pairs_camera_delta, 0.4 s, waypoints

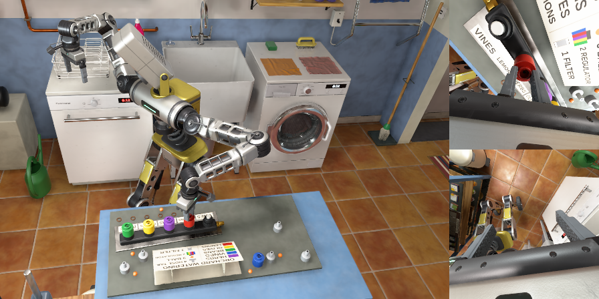R -644 -327 1683, -8 76 65, -75 -47 46, 110. L -140 258 1521, -8 76 65, -48 54 -69, 25. Base. Camera 1316, 8 -76 -65

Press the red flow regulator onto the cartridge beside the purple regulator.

R: position x=+0 y=+1 z=-1 | L: position x=-2 y=+16 z=+14 rotation rx=+0.2 ry=+0.0 rz=+0.1 grip=-23 | base forward=+0 left=+0 turn_left=+0.0
